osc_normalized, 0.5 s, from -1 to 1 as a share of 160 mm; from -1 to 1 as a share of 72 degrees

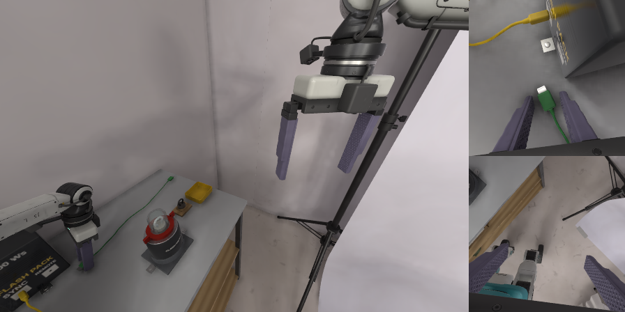R 387 -211 1210, 0 0 -100, 0 -100 0, 128. L 508 442 815, -21 19 -96, 68 74 0, 44. Base. Camera 159 -14 1391, 85 -13 -51, -16 -99 0

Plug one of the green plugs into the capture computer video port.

[0.000, 0.000, 0.000, 0.000, 0.000, 0.000, -1.00, 0.000, 0.000, 0.000, 0.000, -0.001, 0.000, 0.94, 0.000, 0.000, 0.000]
